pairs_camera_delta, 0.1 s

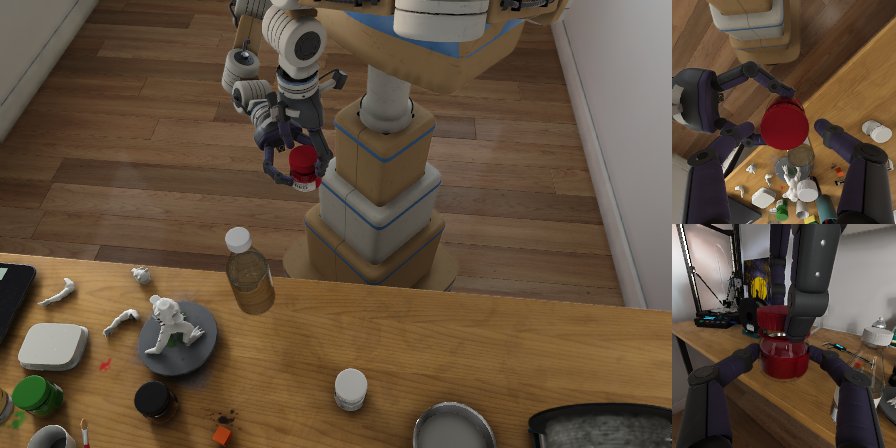R -58 -93 874, 48 72 -50, -88 40 -28, 47, tips 0 -33 145, 0 31 146. L -54 -119 833, 0 57 82, 64 63 -44, 68, tips 0 43 146, 0 -42 147. Camera 882, 0 -57 -82

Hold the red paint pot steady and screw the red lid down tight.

R: position x=+0 y=+0 z=+0 grip=-15 thumb thumb_x=+0 thumb_y=+36 thumb_z=-14 index index_x=+0 index_y=-50 index_z=-25 | L: position x=+0 y=+0 z=+1 rotation rx=-0.1 ry=-11.5 rz=-16.5 thumb thumb_x=+0 thumb_y=+1 thumb_z=+0 index index_x=+0 index_y=+0 index_z=+0
